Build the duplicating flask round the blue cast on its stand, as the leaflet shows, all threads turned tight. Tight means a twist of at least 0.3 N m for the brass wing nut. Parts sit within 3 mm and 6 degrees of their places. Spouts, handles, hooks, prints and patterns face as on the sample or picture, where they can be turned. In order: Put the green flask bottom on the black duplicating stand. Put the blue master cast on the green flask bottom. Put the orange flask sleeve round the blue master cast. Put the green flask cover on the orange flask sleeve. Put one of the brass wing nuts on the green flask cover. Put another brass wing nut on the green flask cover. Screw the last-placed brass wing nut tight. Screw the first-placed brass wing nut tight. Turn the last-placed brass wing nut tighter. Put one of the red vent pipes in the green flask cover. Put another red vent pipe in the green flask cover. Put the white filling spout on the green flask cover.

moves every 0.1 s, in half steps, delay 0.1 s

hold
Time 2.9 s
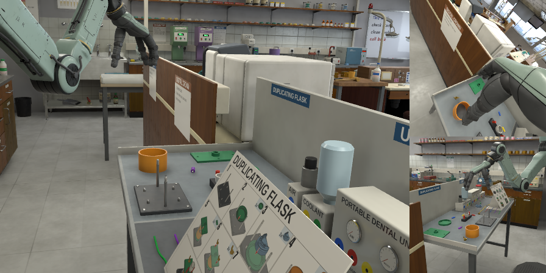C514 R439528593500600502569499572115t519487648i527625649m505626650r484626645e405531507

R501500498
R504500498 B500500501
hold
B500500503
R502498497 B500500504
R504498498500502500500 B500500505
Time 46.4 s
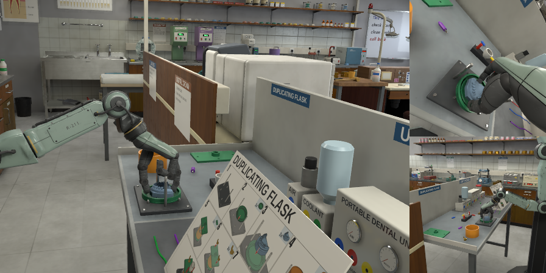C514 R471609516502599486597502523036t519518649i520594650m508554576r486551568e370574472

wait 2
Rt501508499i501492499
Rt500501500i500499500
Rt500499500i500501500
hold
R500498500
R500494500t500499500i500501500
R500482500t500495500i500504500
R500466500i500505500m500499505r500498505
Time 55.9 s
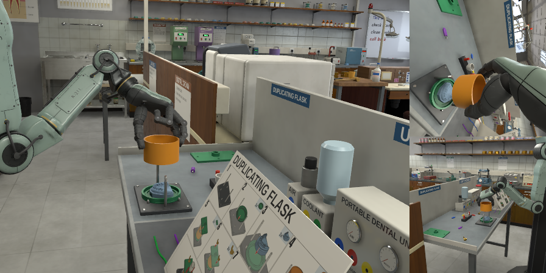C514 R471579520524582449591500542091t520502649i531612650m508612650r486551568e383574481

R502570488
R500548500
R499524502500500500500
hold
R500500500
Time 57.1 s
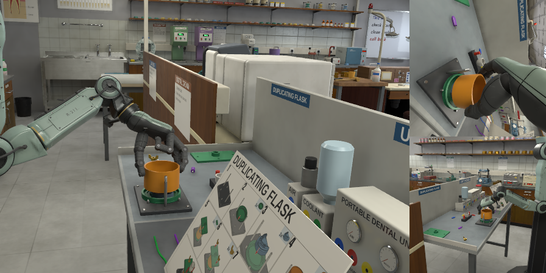C514 R472596517522584450591501541091t520502649i531612650m508612650r486551568e375574473

R501510498506500502500
R502506501
R500506500
R500504497
R501502496
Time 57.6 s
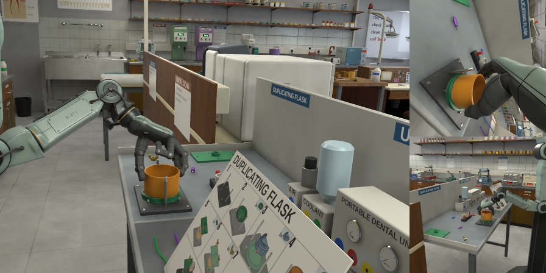C514 R472599517520586454591500541091t520502649i531612650m508612650r486551568e374574472

hold
R501502498498500499500t502528499
R499504502494500498500
R498504506492500497500
R497504508492500497500
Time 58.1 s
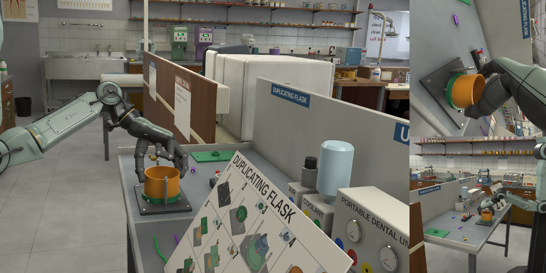C514 R472600516521585451591501541091t521502649i531612650m508612650r486551568e374574472

R498508506494500498500
R498510503
R499510502
hold
R500502500
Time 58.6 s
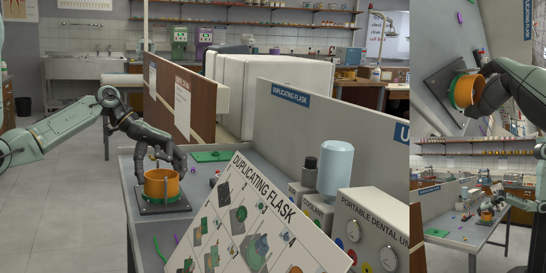C514 R471602517523583448591501541091t520502649i531612650m508612650r486551568e374574472

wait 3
Rt500514501i499493501m500493500
Rt499500500i500499500m500499500
Rt500499500i500501500m500501500
hold
Rt501500500i500501500m500501500
Ri500501500m500501500
Rt501496500i500505500m500505500r500500501
Rt500491500i500507500m500508500r500498505
Rt499493500i500506500m500506500r500499506
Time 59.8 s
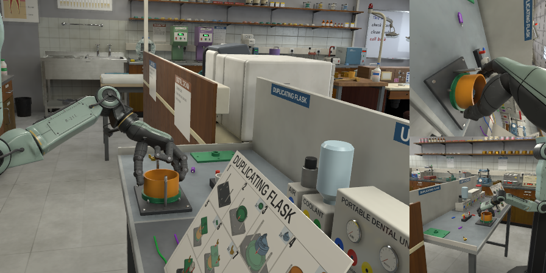C514 R471602517522583449591501541101t520497648i531617650m508617650r486551568e374574472

Rt499497500i500502500m500502500r500499506
Ri500499500m500499500r500499506
Rt500501500r500499506
Rr500499504
hold
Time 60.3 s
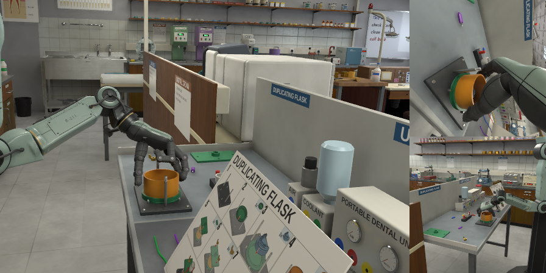C514 R471602517522583449591501541109t520492648i531620650m508620650r487549578e374574472

hold
R500478500r500500501
R502454504t500503500i500498500m500498500
R509448520503498502500t500506500i500495500m500495500
R517454539506496505500t500509500i500492500m500491500
R531464563508494506500t500510500i500490500m500490500
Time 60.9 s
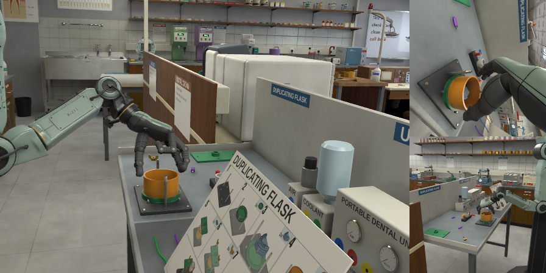C514 R472594519522583450591501542103t520495649i531617650m508618650r487549580e377574475

R541476584510492510500t500511500i500490500m500489500
R543480590511490512500t500511500i500489500m500489500
R545482592514490511500t500512500i500489500m500489500
R543486590514490511500t500511500i500489500m500489500
R543488590515490510500t500510500i500489500m500489500
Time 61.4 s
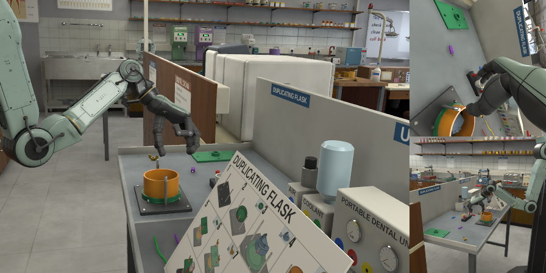C514 R484587544517590461587505550067t520513649i531599650m508600650r487549580e398571496

R545492592515490510500t500510500i500490500m500489500
R545496592515490510500i500495500m500495500
R545498592515490510500t500502500i500497500m500497500
R543500590517490508500t500498500
R543502590517490508500t500504499i500495499m500496499r500500499
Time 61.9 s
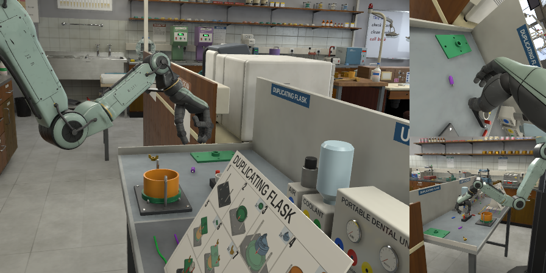C514 R496585570511596474581507558046t520524649i531588650m508588650r487549580e413563511

R543508590517490508500t499500500i500499500m500499500r500499500
R546514590515490507500t500504500i500498500m500498500
R544520589515490507500t500500501i500502500m500501500
R541526584516490505500i500501500m500501500
R537532578516492505500t500499500r500501500
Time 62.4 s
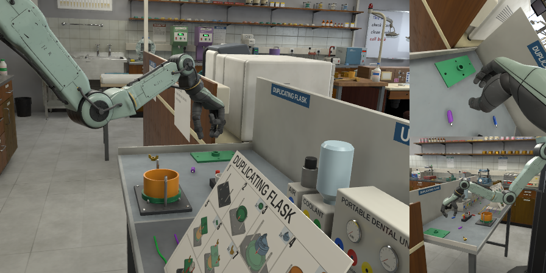C514 R507589596505599487575505566042t520526649i531586650m508586649r487548580e427551523

R534532570515492504500
R531530563515494504500
R528530555513494503500
R521524545509494502500
R515516530507498501500
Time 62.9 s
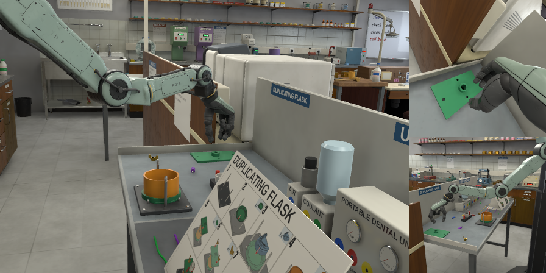C514 R515596613501600497570502571043t520525649i531587650m508587649r487549580e435540530

R507508513506500499500
hold
hold
hold
hold
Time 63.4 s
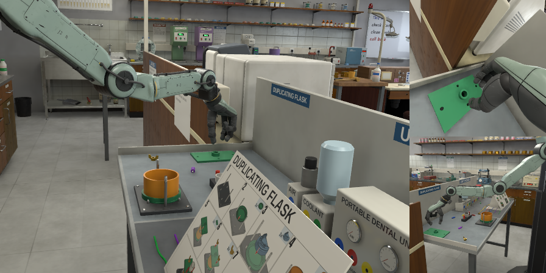C514 R517598617500600500569500572043t520525649i531587650m508587649r487549580e437536533

hold
R492520507
R487540513
R487546513
R493544509t500502500i500499500m500499500
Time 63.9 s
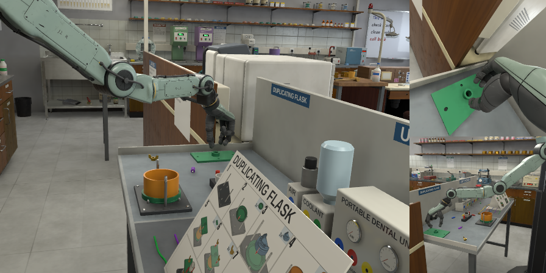C514 R515604619500600500569500572043t520525649i531587650m508587649r487549580e437536534

R495538503t500505500i500495500m500496500
R497528500
R500514500t500505500i500495500m500496500
R500504500t500502500i500499500m500499500
Rt500509498i500496499m500496499r500500498
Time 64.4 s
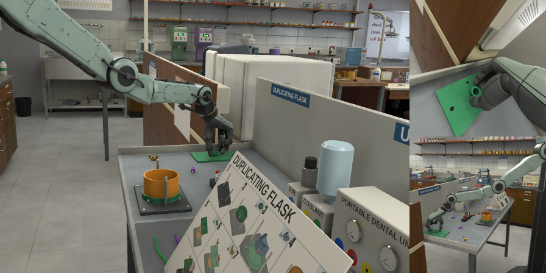C514 R515611620500600500569500572033t520530649i531582650m508583649r487549580e438533536

Rt501518495i499492498m500492497r500500496
Rt502519495i499491498m500492497
Rt502517495i499491498m500493498r500500496
Rt502518495i499491498m500492498r500500497
Rt502520494i499489497m499490497r500500497
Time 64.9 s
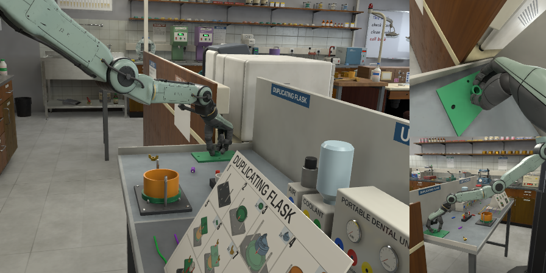C514 R515612620500600500569500572024t520536647i531579649m508579649r487549574e438533536

Ri498488497r500501497
Rt502521494m499489497r500501497
Ri498488497r500501497
hold
Rr500501497
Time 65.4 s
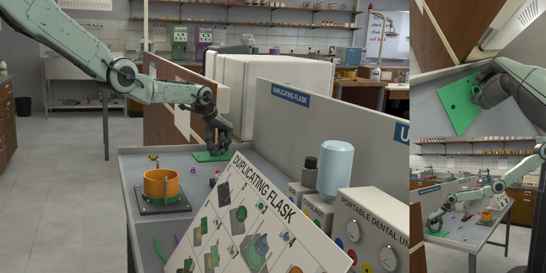C514 R515612620500600500569500572023t520536648i531578650m507578649r486550570e438533536

R500496500
R500484500e502480501
R500466500e503462502
R500450500e502454501
R498442499e498460499
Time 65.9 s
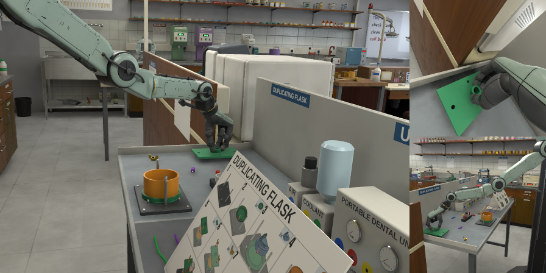C514 R515605620500600500569500572023t520536648i531578650m507578649r486551568e438527536

R498442499e498462499
R500448500e500458500
R500456500e502456501
R500456500e502456501
R498462499e503452502
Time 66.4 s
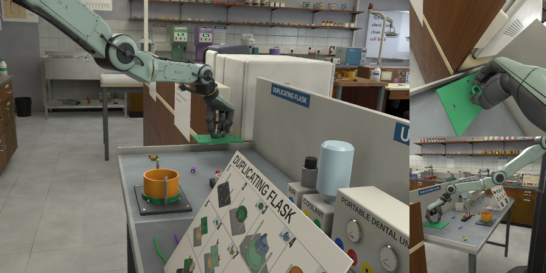C514 R515592620500600500569500572023t520536648i531578650m507578649r486551568e438515535

R498476499e505460504
Re503484502
hold
hold
hold
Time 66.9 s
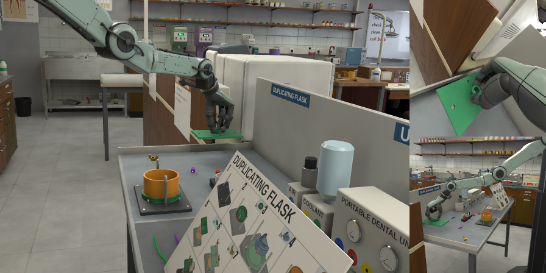C514 R514589620500600500569500572023t520536648i531578650m507578649r486551568e438510536

hold
R494492485500506500500
R488490470500512500500
R484490462500516500500
R481488457500520500500
